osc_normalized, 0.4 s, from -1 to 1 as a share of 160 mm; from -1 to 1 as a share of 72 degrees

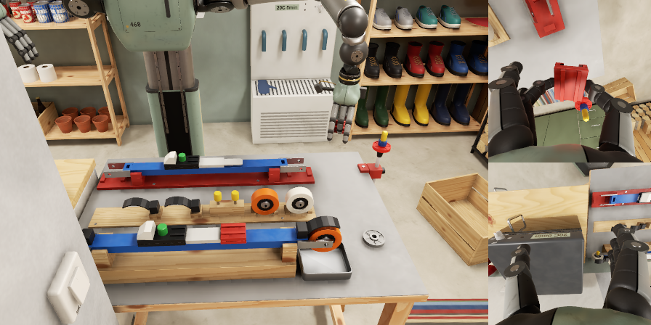R 503 -317 451, 0 0 -100, 0 100 0, 126, tips 0 -75 145, 23 74 147, 0 74 147, -23 74 147. L 460 606 183, -1 0 -100, -92 39 1, 41, tips 0 31 144, 23 -78 145, 0 -28 146, -23 -78 145. Base. Camera 1441 266 768, -81 3 -59, 4 100 -2

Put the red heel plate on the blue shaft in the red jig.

[0.000, 0.000, 0.000, 0.000, 0.000, 0.000, -1.00, 0.000, 0.000, 0.000, 0.000, 0.000, 0.000, 0.000, 0.000, 0.000, 0.000, 0.000, 0.000, 0.020, -0.353, -0.072, -0.002, -0.001, -0.452, 0.59, 0.000, 0.000, 0.000, 0.000, 0.000, 0.000, 0.000, 0.000, 0.000, 0.000, 0.000, 0.000, 0.000, 0.000, 0.000]
